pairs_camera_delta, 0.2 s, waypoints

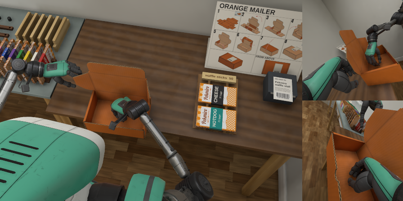R -127 72 1262, -1 52 86, -65 -65 39, 9, tips 16 37 122, 21 60 124, 4 62 124, -13 64 122, -28 66 110. L -300 -68 1218, 51 46 73, -85 42 33, 19, tips 15 -30 125, 21 -62 125, 4 -64 126, -12 -64 121, -27 -67 109. Base. Camera 1890, -1 -52 -85

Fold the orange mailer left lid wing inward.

R: position x=+3 y=+8 z=+8 rotation rx=-0.7 ry=+1.0 rz=+0.4 grip=+22 thumb thumb_x=-1 thumb_y=-16 thumb_z=+3 index index_x=+0 index_y=+9 index_z=+2 middle middle_x=+0 middle_y=+5 middle_z=+2 little little_x=+0 little_y=+0 little_z=+0 | L: position x=+23 y=+20 z=-20 rotation rx=+4.5 ry=-3.8 rz=-10.7 grip=+1 thumb thumb_x=+0 thumb_y=+1 thumb_z=+0 index index_x=+0 index_y=-3 index_z=+1 middle middle_x=+0 middle_y=+0 middle_z=+0 ring ring_x=+0 ring_y=+0 ring_z=+0 little little_x=+0 little_y=+0 little_z=+0 | base forward=+0 left=+0 turn_left=+0.0
